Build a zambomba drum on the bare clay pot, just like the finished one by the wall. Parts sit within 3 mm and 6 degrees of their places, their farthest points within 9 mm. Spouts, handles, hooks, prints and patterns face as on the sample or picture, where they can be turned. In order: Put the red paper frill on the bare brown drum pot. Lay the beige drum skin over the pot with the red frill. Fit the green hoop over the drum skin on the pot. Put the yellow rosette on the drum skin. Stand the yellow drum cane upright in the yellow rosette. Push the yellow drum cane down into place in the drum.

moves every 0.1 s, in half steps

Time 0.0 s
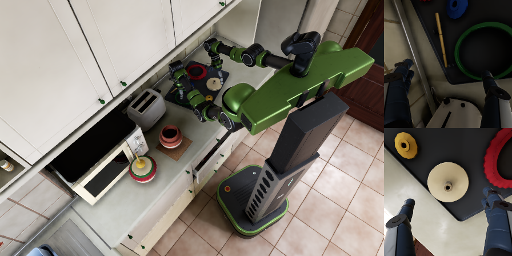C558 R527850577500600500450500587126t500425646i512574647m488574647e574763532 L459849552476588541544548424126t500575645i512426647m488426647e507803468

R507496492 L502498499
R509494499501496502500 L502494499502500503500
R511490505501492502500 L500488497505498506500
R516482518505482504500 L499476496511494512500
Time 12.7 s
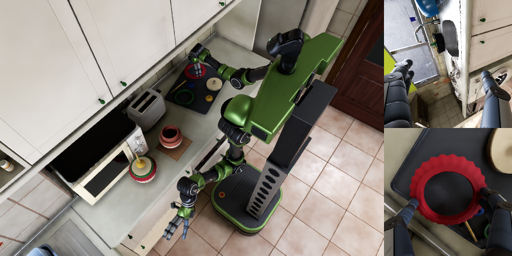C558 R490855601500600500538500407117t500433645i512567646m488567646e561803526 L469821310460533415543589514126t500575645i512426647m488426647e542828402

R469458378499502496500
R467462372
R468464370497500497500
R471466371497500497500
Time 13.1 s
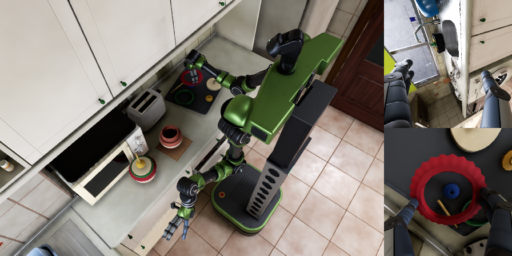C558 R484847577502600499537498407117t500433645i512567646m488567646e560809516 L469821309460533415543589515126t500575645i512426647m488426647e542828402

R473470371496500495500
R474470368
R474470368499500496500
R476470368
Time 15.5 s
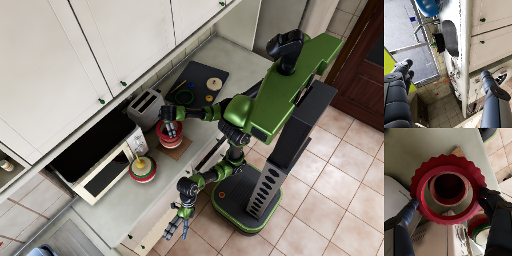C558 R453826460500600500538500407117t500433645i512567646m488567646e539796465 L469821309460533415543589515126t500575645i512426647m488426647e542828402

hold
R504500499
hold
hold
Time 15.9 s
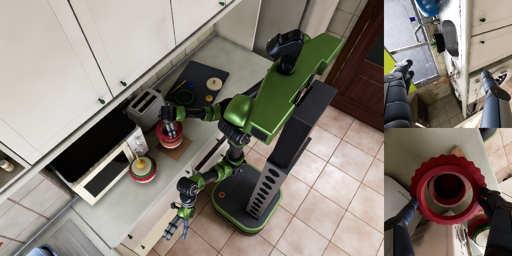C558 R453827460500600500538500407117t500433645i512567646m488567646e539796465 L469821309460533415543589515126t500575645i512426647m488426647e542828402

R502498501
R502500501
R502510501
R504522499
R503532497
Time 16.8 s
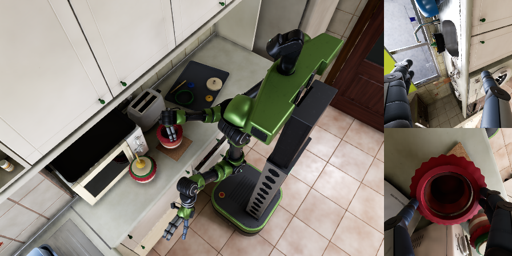C558 R453836459500600500538500407117t500433645i512567646m488567646e541798465 L469821309460533415543589515126t500575645i512426647m488426647e542828402

R504538501
R504538501
R502530499
R502518499
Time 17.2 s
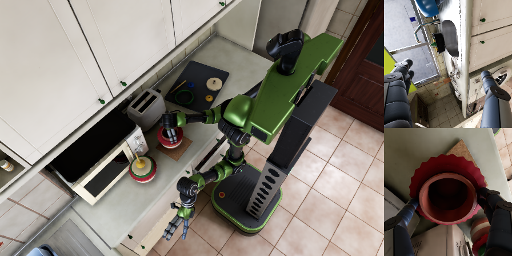C558 R453842460500600500538500407117t500433645i512566646m488566646e542799466 L469821309460533415543589515126t500575645i512426647m488426647e542828402

R502508499
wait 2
R504502499t500508502i500494502m500493502
Rt500499500i500500501m500500501
Rt500498500i500502500m500502500
Rt500497500i500503500m500502500
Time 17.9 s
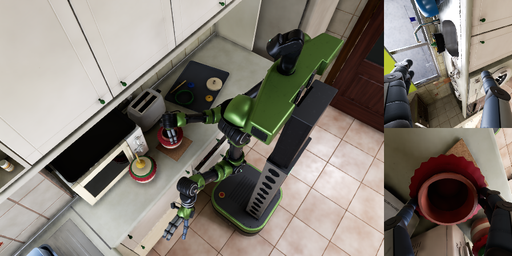C558 R453842459500600500538500407122t500430645i512569647m488569646e542799466 L469821309460533415543589515126t500575645i512426647m488426647e542828402

Rt500497500i500503500m500503500
Rt500495500i500505500m500506500
Ri500505500
Ri500504500m500504500
hold
Rt500499501
R504492501
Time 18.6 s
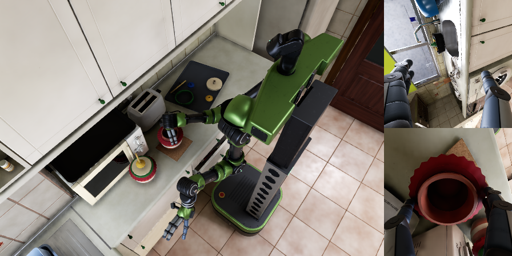C558 R453843459500600500538500407126t500425645i512575647m488575647e542799466 L469821309460533415543589515126t500575645i512426647m488426647e542828402

R504478501t500500501m500499500
R505458505t500503501i500498501m500497501
R507436511t500509502i500493502m500493502
R517436531500504500500t500514504i500489503m500490503
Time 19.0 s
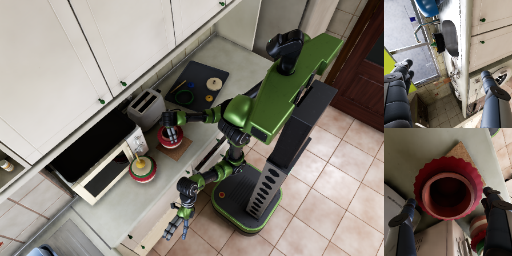C558 R453838460500600500538500407126t500426647i512574647m488573647e542799466 L469821309460533415543589515126t500575645i512426647m488426647e542828402

R529450559498508501500t500499500i500500499m500501500
R543474588498512499500t500501500i500498500m500498500
R554490607497514497500t500495498i500504499m500503499
R560502618499514496500t500503500i500497501m500497500
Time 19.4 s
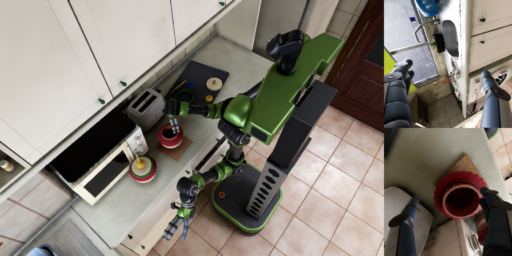C558 R459830473500600498532498405120t500432648i512569648m488568648e545803472 L469821309460533415543589515126t500575645i512426647m488426647e542828402

R563508622499516498500t500509502i500493502m500494502
R564512621499516498500t500511502i500491502m500492502
R566516619499516498500t500493497i500505498m500505498
R568518618501514498500t500489496i500508497m500507497
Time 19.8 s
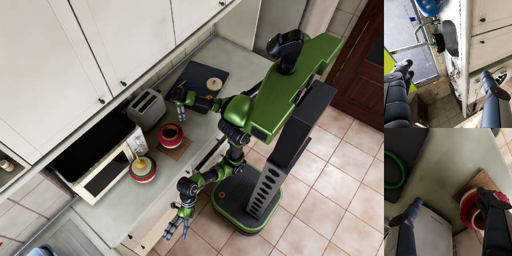C558 R470832495501600497523497403109t500438649i512564649m488564650e552810482 L469821309460533415543589515126t500575645i512426647m488426647e542828402

R570522618502514499500
R569522616502514499500
R571524615502514499500
R573524615502514499500
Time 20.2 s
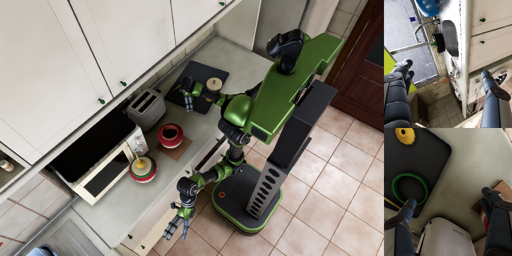C558 R481836515502600498514498401126t500428646i512571647m488571647e561816489 L469821309460533415543589515126t500575645i512426647m488426647e542828402

R575524614502516499500
R574524612502516499500
R576524610502514499500
R578524609502514499500
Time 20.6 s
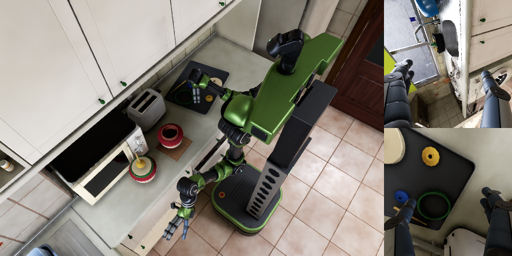C558 R494841535502600498505498400126t500428645i512571647m488571647e570819495 L469821309460533415543589515126t500575645i512426647m488426647e542828402

R580524609502514501500
R582526608502514501500
R582526608502514501500
R583528606502514501500
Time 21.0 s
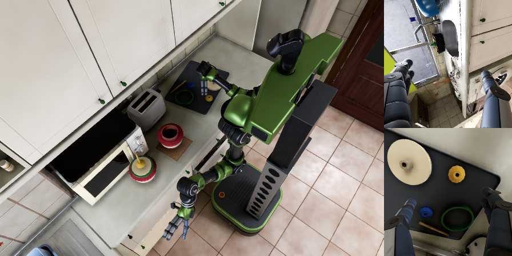C558 R508846554501600499497499400126t500428645i512571647m488571647e578822500 L469821309460533415543589515126t500575645i512426647m488426647e542828402

R583530606502514501500
R578534595502514501500
R568538581502512501500
R549542557502508499500
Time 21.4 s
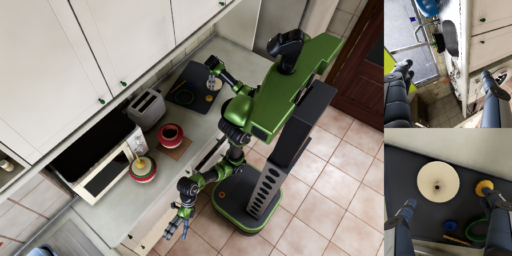C558 R521852572500600499488499401126t500428645i512571647m488571647e583823503 L469821310460533415543589515126t500575645i512426647m488426647e542828402

R527540532
R511532511502502499500
R502520501
hold
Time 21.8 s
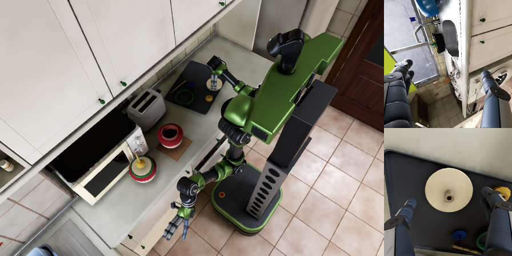C558 R525858576500600500486500401126t500428645i512571647m488571647e585823503 L469821310460533415543589515126t500575645i512426647m488426647e542828402

hold
R502500499
hold
hold
R503508497
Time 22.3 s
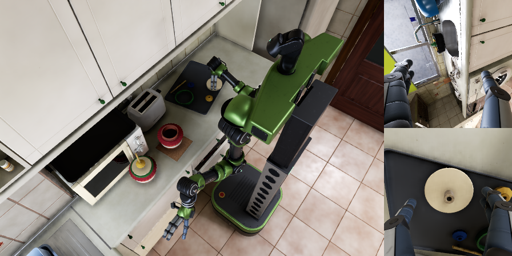C558 R524858576500600500486500401126t500428645i512571647m488571647e585823503 L469821310460533415543589515126t500575645i512426647m488426647e542828402

R503518497
R503528497
R501530498
R501528498
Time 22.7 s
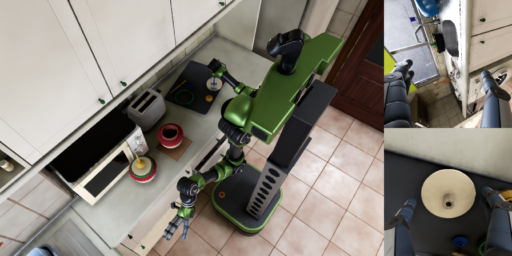C558 R525863576500600500486500401126t500428645i512571647m488571647e586823502 L469821310460533415543589515126t500575645i512426647m488426647e542828402

R501522498
R502514499
R502508499
hold
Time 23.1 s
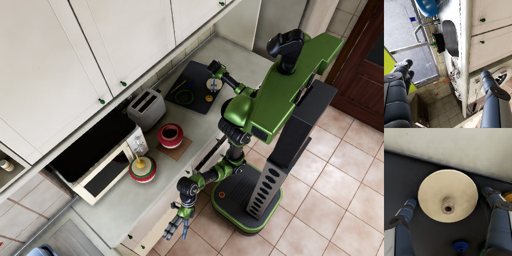C558 R525866575500600500486500401126t500428645i512571647m488571647e586824502 L469821310460533415543589515126t500575645i512426647m488426647e542828402

hold
Rt500504500i500496500m500496500
Rt500505500i500495500m500495500
Rt500505500i500495500
Rt500505500i500496500m500496500
Rt500505500i500496500m500496500
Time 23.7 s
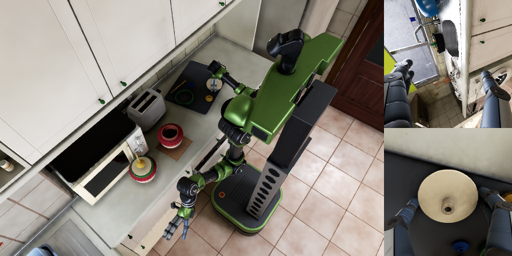C558 R525866575500600500486500401112t500435646i512564647m488564647e586824502 L469821310460533415543589515126t500575645i512426647m488426647e542828402

Rt500505500i500496500m500496500
Rt500505500i500496500m500496500
Rt500501500i500499500m500499500
Rt500507501i500495501m500495501
Rt500514502i500490502m500490502
Rt500519502i500486502m500486502
Ri500486502m500486502
Rt500519502i500484502m500484502
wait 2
R502484499
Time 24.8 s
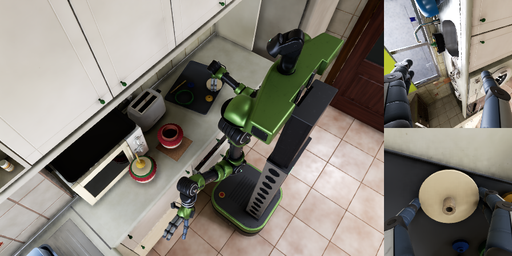C558 R525866575500600500486500401105t500440646i512562647m488562647e586824502 L469821310460533415543589515126t500575645i512426647m488426647e542828402

R499468498
R490448486500498500500
R477438469500496500500
R457440441500492500500
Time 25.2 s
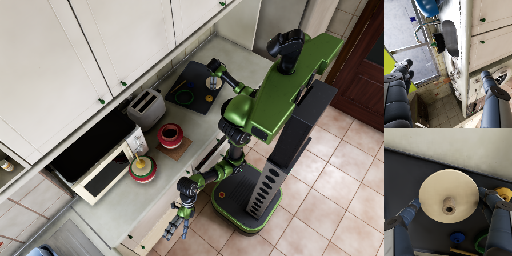C558 R523859573500600500487500401105t500440646i512562647m488562647e585823502 L469821310460533415543589515126t500575645i512426647m488426647e542828402

R440448419498490499500
R428458404498488499500
R424462398498486499500
R423466395498486501500
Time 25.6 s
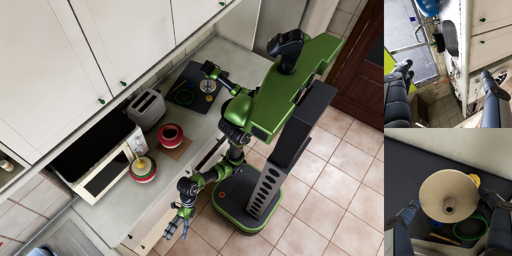C558 R511851558501600500494500400105t500440646i512562647m488562647e580822499 L469821309460533415543589515126t500575645i512426647m488426647e542828402

R425466394498486501500
R427468394498486499500
R427470394498486499500
R427470392500486500500
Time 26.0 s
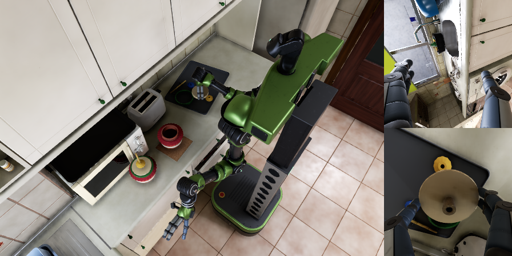C558 R497845539502600499503499400105t500440646i512562647m488562647e573821496 L469821309460533415543589515126t500575645i512426647m488426647e542828402

R429470391500484500500
R430468391498484501500
R434468389498486501500
R436466389498486501500
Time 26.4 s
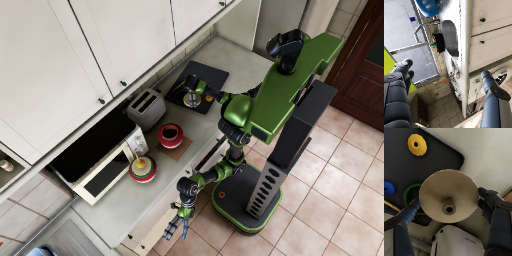C558 R485840520502600499512499401105t500440646i512562647m488562647e564817490 L469821309460533415543589515126t500575645i512426647m488426647e542828402

R436468389498486501500
R436466387498486501500
R438468386499486502500
R440466386501486502500
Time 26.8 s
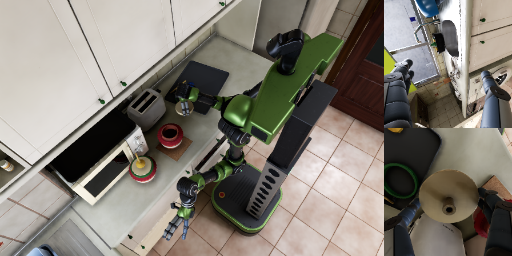C558 R473834500502600499520499402105t500440646i512562647m488562647e555812483 L469821309460533415543589515126t500575645i512426647m488426647e542828402

R442468385501484502500
R443468385499484502500
R445468384499486502500
R448468386499486502500
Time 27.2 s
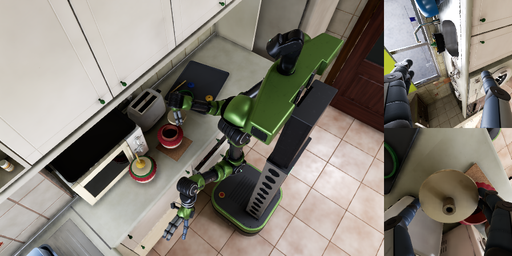C558 R463830482502600500528499404105t500440646i512562647m488562647e546805475 L469821309460533415543589515126t500575645i512426647m488426647e542828402

R449472390501486502500
R458484406501488502500
R470498427499490502500
R484514457499494502500
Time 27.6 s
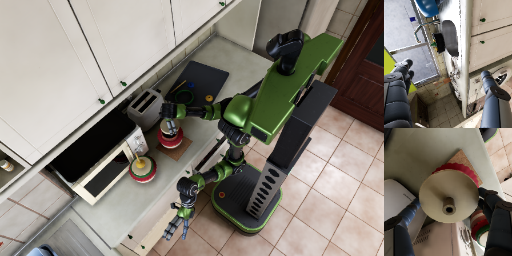C558 R454826462501600500536500407105t500440646i512562647m488562647e540797466 L469821309460533415543589515126t500575645i512426647m488426647e542828402

R494524479
R500522494
R502514499
hold
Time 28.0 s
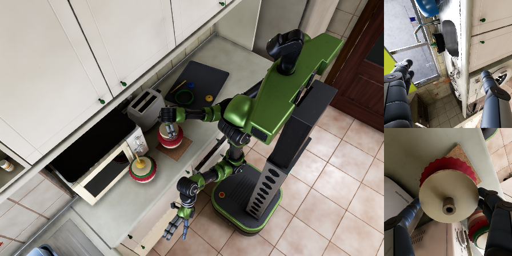C558 R452830459500600500538500407105t500440646i512562647m488562647e540797465 L469821309460533415543589515126t500575645i512426647m488426647e542828402

hold
hold
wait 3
R505498503
hold
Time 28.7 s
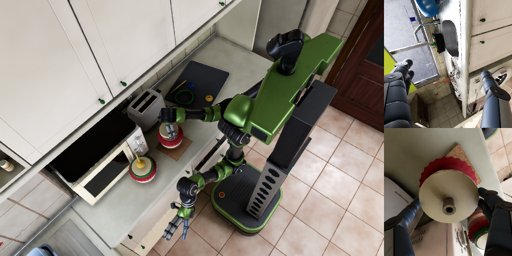C558 R452830460500600500538500407105t500440646i512562647m488562647e540797465 L469821309460533415543589515126t500575645i512426647m488426647e542828402

hold
hold
R502506501
R503516503
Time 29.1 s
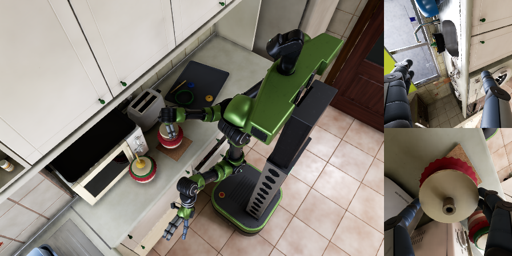C558 R452831460500600500538500407105t500440646i512562647m488562647e540797465 L469821309460533415543589515126t500575645i512426647m488426647e542828402

R505526503
R505530503
R504530501
R502528501
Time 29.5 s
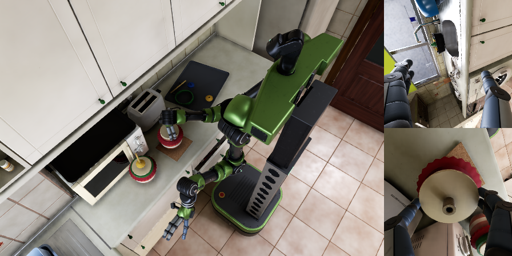C558 R453836460500600500538500407105t500440646i512562647m488562647e541798466 L469821309460533415543589515126t500575645i512426647m488426647e542828402

R502524501
R502522501
R502514499
R504508499
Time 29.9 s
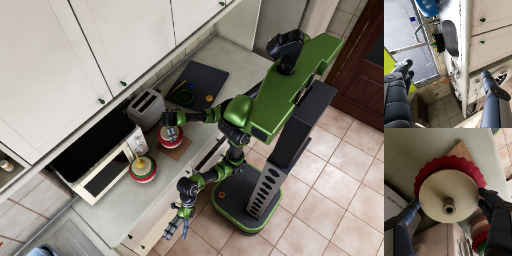C558 R453839460500600500538500407105t500440646i512562647m488562647e542799466 L469821309460533415543589515126t500575645i512426647m488426647e542828402

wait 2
Rt500514502i500488502m500488502
Rt500505501i500496501m500496501
Rt500499500i500501500m500501500
Rt500498500i500502500m500502500
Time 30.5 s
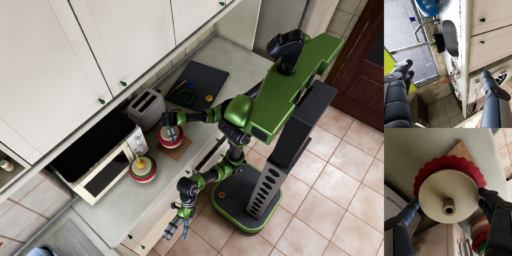C558 R453840460500600500538500407109t500438645i512563647m488563647e542799466 L469821309460533415543589515126t500575645i512426647m488426647e542828402

Rt500497500i500503500m500503500
Rt500496500i500504500m500504500
Rt500494500i500504500m500504500
hold
hold
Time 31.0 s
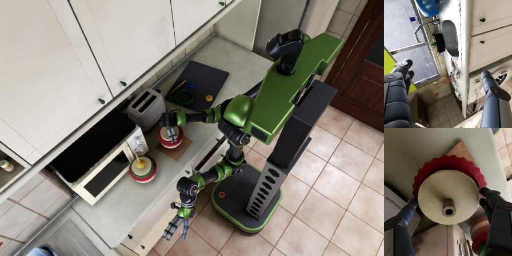C558 R453840460500600500538500407121t500431645i512568647m488569647e542799466 L469821309460533415543589515126t500575645i512426647m488426647e542828402

R502498501
R502496501
R502484501
R503466503t500496500i500504500m500504500
R508446512t500495500i500506500m500505500
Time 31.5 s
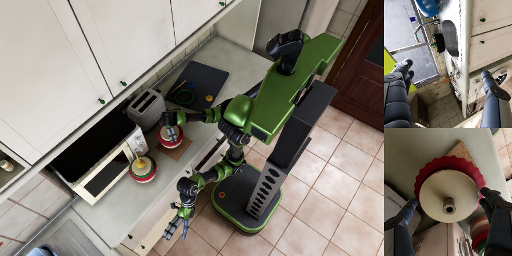C558 R453838460500600500538500407123t500429645i512570647m488570647e541799466 L469821309460533415543589515126t500575645i512426647m488426647e542828402

R514434527500498500500
R527442559499496498500t500498500
R537460589497492497500
R542486615497492497500i500499500
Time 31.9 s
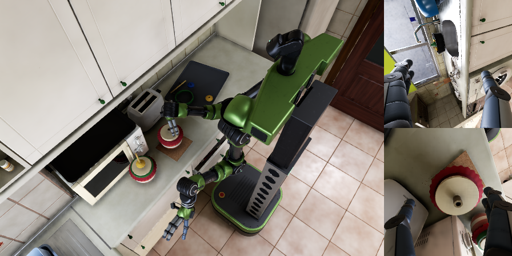C558 R456828469501600499540499408126t500425645i512575646m488574646e543801470 L469821309460533415543589515126t500575645i512426647m488426647e542828402

R543506625499490496500
R539522628499490498500
R534532625502490499500
R530540624502490499500
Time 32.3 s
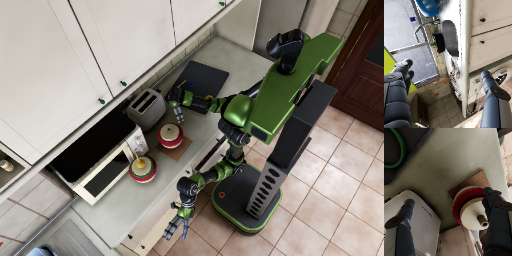C558 R462830488502600498544497410126t500425645i512574646m488574646e549808481 L469821310460533415543589515126t500575645i512426647m488426647e542828402

R530546623502490499500
R526548626500490500500
R524548626501490502500
R522546627501488502500
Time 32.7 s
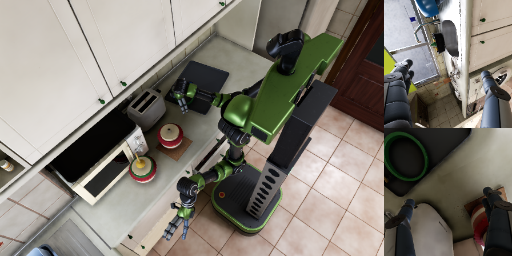C558 R467839513503600499551498414126t500425645i512574646m488574646e555812490 L469821309460533415543589515126t500575645i512426647m488426647e542828402

R522546625501488504500
R520546625501488504500
R519546621501488504500
R516546610503490503500
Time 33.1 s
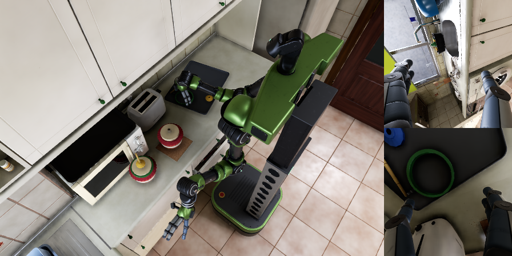C558 R469847533501600499556498417126t500425645i512574646m488574646e559813498 L469821309460533415543589515126t500575645i512426647m488426647e542828402

R514548589503492503500
R509546556
R505540528
R505526509
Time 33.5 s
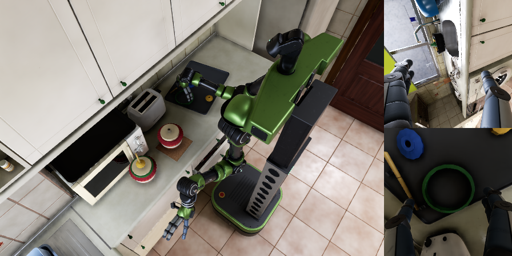C558 R471856547500600500560500420126t500425645i512574646m488574646e561814502 L469821310460533415543589515126t500575645i512426647m488426647e542828402

R502514501
hold
hold
hold
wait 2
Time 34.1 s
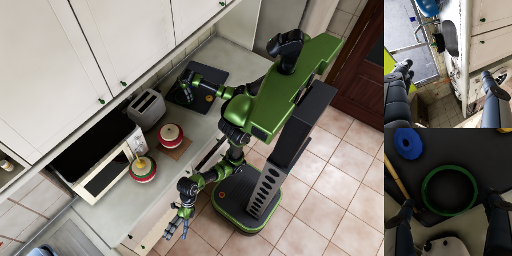C558 R471858548500600500560500420126t500425645i512574646m488574646e561814502 L469821309460533415543589515126t500575645i512426647m488426647e542828402

hold
R503498497
hold
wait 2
R501508498
